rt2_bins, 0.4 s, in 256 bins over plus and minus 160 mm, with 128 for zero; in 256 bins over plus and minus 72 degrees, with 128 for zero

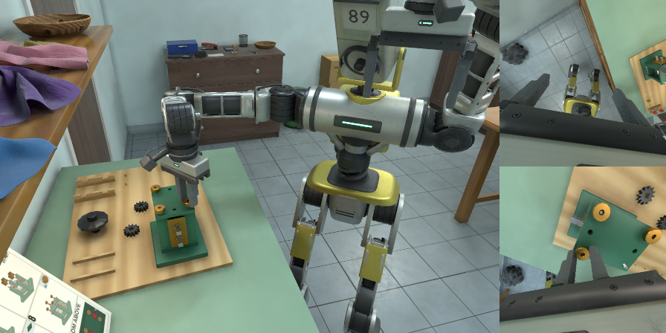R 414 -327 994, 0 -1 -100, -20 -98 1, 24. L 392 94 1305, 0 0 -100, 0 -100 0, 110. Base. Camera 969 80 1486, -78 -35 -51, -40 91 0

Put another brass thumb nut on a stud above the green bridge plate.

0 129 129 128 128 127 37 255 128 128 128 128 128 128 0 128 128 128
